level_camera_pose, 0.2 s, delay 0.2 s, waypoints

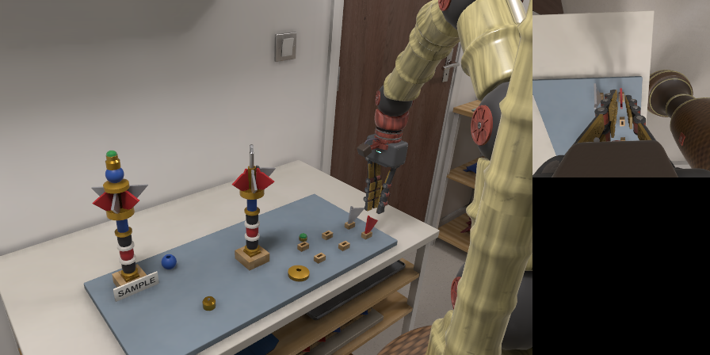R 291 584 1027, -4 100 -3, 62 0 -79, 16. Base. Camera 1471, 0 44 90, 100 -1 0
R573646507496600497562500421016 B500500500

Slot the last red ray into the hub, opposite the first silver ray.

R573654507
